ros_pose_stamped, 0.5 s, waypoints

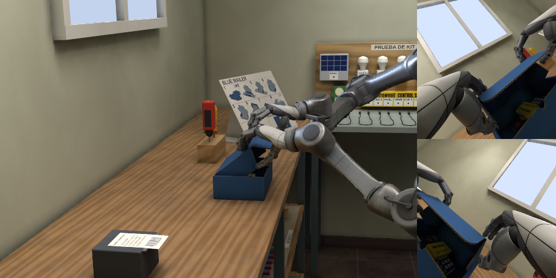R 661 -110 152, 61 28 -74, 68 31 67, 43, tips 14 23 133, 24 81 135, 7 83 135, -11 81 132. L 662 99 134, 61 -29 -73, -66 31 -68, 54, tips 13 -15 134, 25 -86 135, 7 -86 135, -11 -87 131. Base. Camera 440 1839 566, 19 -96 -21, -98 -19 -3
right_pose: {position: {x: 0.6608, y: -0.1104, z: 0.1524}, orientation: {x: 0.506, y: 0.785, z: 0.301, w: 0.192}}
right_gripper: {position: 0.0432}
right_thumb: {thumb_x: 0.0141, thumb_y: 0.0226, thumb_z: 0.1332}
right_index: {index_x: 0.0243, index_y: 0.0810, index_z: 0.1347}
right_middle: {middle_x: 0.0065, middle_y: 0.0829, middle_z: 0.1345}
right_ring: {ring_x: -0.0112, ring_y: 0.0809, ring_z: 0.1316}
left_pose: {position: {x: 0.6617, y: 0.0994, z: 0.1341}, orientation: {x: -0.499, y: 0.786, z: -0.308, w: 0.196}}
left_gripper: {position: 0.0542}
left_thumb: {thumb_x: 0.0128, thumb_y: -0.0155, thumb_z: 0.1342}
left_index: {index_x: 0.0252, index_y: -0.0859, index_z: 0.1353}
left_middle: {middle_x: 0.0067, middle_y: -0.0858, middle_z: 0.1353}
left_ring: {ring_x: -0.0111, ring_y: -0.0867, ring_z: 0.1312}
base: {forward: 0.0000, left: 0.0000, turn_left: 0.000}

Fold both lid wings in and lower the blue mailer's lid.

right_pose: {position: {x: 0.6557, y: -0.1081, z: 0.1953}, orientation: {x: 0.521, y: 0.793, z: 0.264, w: 0.174}}
right_gripper: {position: 0.0499}
right_thumb: {thumb_x: 0.0131, thumb_y: 0.0176, thumb_z: 0.1342}
right_index: {index_x: 0.0253, index_y: 0.0840, index_z: 0.1357}
right_middle: {middle_x: 0.0065, middle_y: 0.0839, middle_z: 0.1355}
right_ring: {ring_x: -0.0112, ring_y: 0.0843, ring_z: 0.1316}
left_pose: {position: {x: 0.6616, y: 0.0995, z: 0.1339}, orientation: {x: -0.499, y: 0.786, z: -0.308, w: 0.196}}
left_gripper: {position: 0.0393}
left_thumb: {thumb_x: 0.0127, thumb_y: -0.0181, thumb_z: 0.1341}
left_index: {index_x: 0.0245, index_y: -0.0825, index_z: 0.1348}
left_middle: {middle_x: 0.0066, middle_y: -0.0870, middle_z: 0.1355}
left_ring: {ring_x: -0.0110, ring_y: -0.0873, ring_z: 0.1312}
base: {forward: 0.0002, left: 0.0003, turn_left: 0.000}
